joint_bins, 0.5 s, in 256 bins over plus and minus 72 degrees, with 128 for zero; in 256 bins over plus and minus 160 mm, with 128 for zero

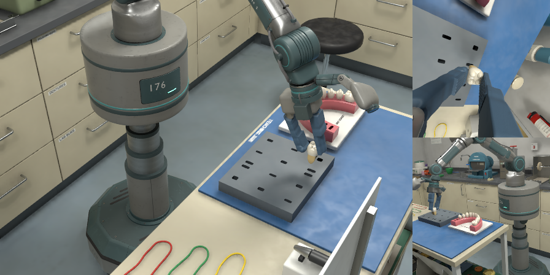R joints -3 49 76 12 37 59, 769 70 997, 30 14 -94, 85 41 33, 28. Torso joints 255. Base. Camera 1408 -689 1767, -65 45 -61, 57 82 0

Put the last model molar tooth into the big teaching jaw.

125 124 131 140 136 89 56 128 128 128 128
